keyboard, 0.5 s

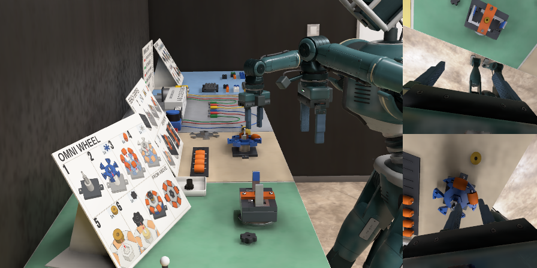R 183 502 2079, -1 100 0, 85 1 53, 38. L 270 366 1423, 0 100 0, -12 0 99, 110. Base. Camera 1454, 0 25 97, 100 2 0

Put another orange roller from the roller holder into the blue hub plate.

R> a117 r1 s52 i1 q34 j2 z8
